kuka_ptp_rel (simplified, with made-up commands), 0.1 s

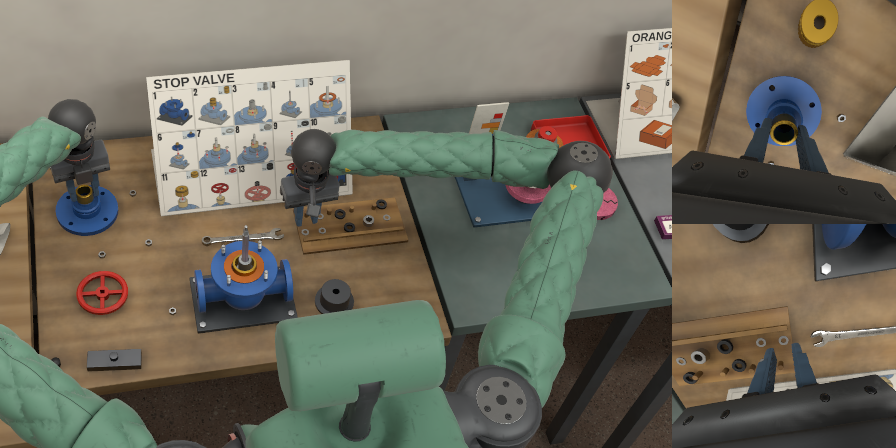R joints 94 44 -100 113 -91 82 -111, 711 -146 835, 0 0 -100, 0 100 0, 23. L joints 101 44 -110 90 -82 77 -131, 870 287 847, 0 0 -100, 11 -99 0, 34. Torso joints 549. Base. Camera -459 309 2437, 56 -25 -79, -29 -95 10

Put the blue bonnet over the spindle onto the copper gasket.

R: PTP_REL {A1 0.02, A2 0.02, A3 0.01, A4 0.05, A5 0.00, A6 0.00, A7 0.03}
L: PTP_REL {A1 0.51, A2 0.13, A3 0.34, A4 0.09, A5 0.29, A6 0.69, A7 -0.05}
L: GRIP(0.0)
